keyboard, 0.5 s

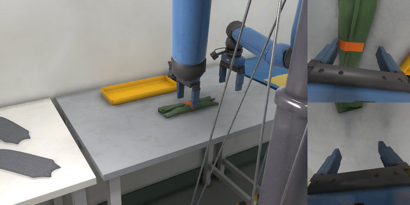R 322 507 1223, 0 100 0, -47 0 88, 92. L 135 544 1141, 1 100 -1, -47 1 88, 92. Base. Camera 574, 0 44 90, 100 0 0

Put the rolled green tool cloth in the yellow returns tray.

R> a35 r1 s18 L> a31 r35 s27 x1
